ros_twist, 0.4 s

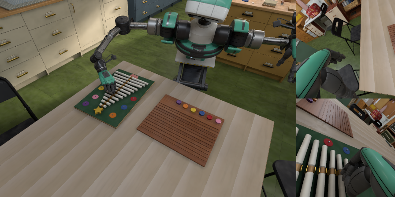R 511 -447 42, 11 13 -99, 61 77 17, 0, tips 21 44 80, 17 47 124, 6 43 74, -10 40 66, -23 39 60. L 453 367 319, 0 0 -100, -98 -18 0, 96, tips 15 12 123, 21 -106 124, 4 -106 125, -13 -107 122, -28 -104 102. Base. Camera 1214 -52 760, -69 -17 -70, -26 97 2

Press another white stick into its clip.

right_twist: {linear: {x: 0.000, y: 0.001, z: -0.026}, angular: {x: 0.00, y: 0.00, z: 0.00}}
right_gripper: {position: 0.000}
right_thumb: {thumb_x: 0.000, thumb_y: 0.000, thumb_z: 0.000}
right_index: {index_x: 0.002, index_y: 0.001, index_z: 0.002}
right_middle: {middle_x: 0.000, middle_y: 0.000, middle_z: 0.000}
right_ring: {ring_x: 0.000, ring_y: 0.000, ring_z: 0.000}
right_little: {little_x: 0.000, little_y: 0.000, little_z: 0.000}
left_twist: {linear: {x: 0.000, y: 0.000, z: 0.000}, angular: {x: 0.00, y: 0.00, z: 0.00}}
left_gripper: {position: 0.096}
left_thumb: {thumb_x: 0.000, thumb_y: 0.000, thumb_z: 0.000}
left_index: {index_x: 0.000, index_y: 0.000, index_z: 0.000}
left_middle: {middle_x: 0.000, middle_y: 0.000, middle_z: 0.000}
left_ring: {ring_x: 0.000, ring_y: 0.000, ring_z: 0.000}
left_little: {little_x: 0.000, little_y: 0.000, little_z: 0.000}
cmd_vel: {linear: {x: 0.000, y: 0.000}, angular: {z: 0.000}}
